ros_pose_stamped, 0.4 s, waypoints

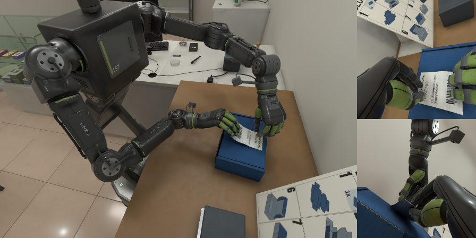R 530 32 112, 88 9 -47, 45 14 88, 0, tips 15 41 124, 21 53 125, 4 52 125, -13 47 121, -27 50 110. L 607 50 114, -5 0 -100, -66 75 3, 6, tips 15 -36 125, 21 -57 125, 4 -57 125, -12 -58 122, -28 -60 109. Base. Camera 570 -425 609, -36 59 -72, 88 47 -6
right_pose: {position: {x: 0.5303, y: 0.0318, z: 0.1115}, orientation: {x: 0.541, y: 0.663, z: 0.368, w: 0.363}}
right_gripper: {position: 0.0000}
right_thumb: {thumb_x: 0.0148, thumb_y: 0.0408, thumb_z: 0.1238}
right_index: {index_x: 0.0209, index_y: 0.0526, index_z: 0.1248}
right_middle: {middle_x: 0.0036, middle_y: 0.0516, middle_z: 0.1253}
right_ring: {ring_x: -0.0127, ring_y: 0.0474, ring_z: 0.1208}
right_little: {little_x: -0.0271, little_y: 0.0496, little_z: 0.1096}
left_pose: {position: {x: 0.6074, y: 0.0502, z: 0.1145}, orientation: {x: 0.354, y: -0.935, z: -0.009, w: 0.023}}
left_gripper: {position: 0.0056}
left_thumb: {thumb_x: 0.0152, thumb_y: -0.0362, thumb_z: 0.1247}
left_index: {index_x: 0.0207, index_y: -0.0567, index_z: 0.1254}
left_middle: {middle_x: 0.0039, middle_y: -0.0570, middle_z: 0.1255}
left_ring: {ring_x: -0.0123, ring_y: -0.0578, ring_z: 0.1219}
left_little: {little_x: -0.0281, little_y: -0.0598, little_z: 0.1093}
base: {forward: 0.0000, left: 0.0000, turn_left: 0.000}

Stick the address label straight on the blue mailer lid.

right_pose: {position: {x: 0.5302, y: 0.0319, z: 0.1114}, orientation: {x: 0.541, y: 0.664, z: 0.368, w: 0.363}}
right_thumb: {thumb_x: 0.0149, thumb_y: 0.0481, thumb_z: 0.1214}
right_index: {index_x: 0.0205, index_y: 0.0472, index_z: 0.1228}
right_middle: {middle_x: 0.0039, middle_y: 0.0483, middle_z: 0.1237}
right_ring: {ring_x: -0.0127, ring_y: 0.0474, ring_z: 0.1209}
right_little: {little_x: -0.0272, little_y: 0.0496, little_z: 0.1096}
left_pose: {position: {x: 0.6040, y: 0.0395, z: 0.0931}, orientation: {x: 0.354, y: -0.935, z: -0.008, w: 0.021}}
left_gripper: {position: 0.0053}
left_thumb: {thumb_x: 0.0151, thumb_y: -0.0363, thumb_z: 0.1247}
left_index: {index_x: 0.0207, index_y: -0.0568, index_z: 0.1255}
left_middle: {middle_x: 0.0038, middle_y: -0.0577, middle_z: 0.1253}
left_little: {little_x: -0.0280, little_y: -0.0598, little_z: 0.1093}
base: {forward: -0.0001, left: 0.0000, turn_left: 0.000}
